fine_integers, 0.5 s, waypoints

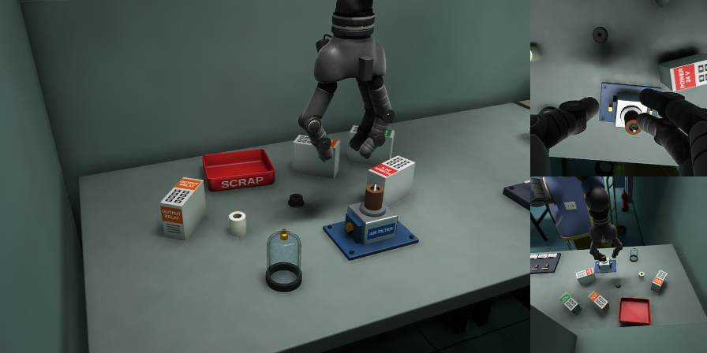R 563 58 152, 0 0 -100, -26 -97 0, 43, tips 0 -34 176, 15 32 178, -15 32 178. Camera 85 581 482, 70 -53 -48, -61 -79 -1
56322,5827,15226,31104,-4123,42,4318,0,-3352,17623,1517,3208,17790,-1517,3223,17832

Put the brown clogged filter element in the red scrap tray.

50247,4571,10766,30881,-5054,-77,4356,0,-3414,17610,1517,3304,17783,-1517,3258,17836
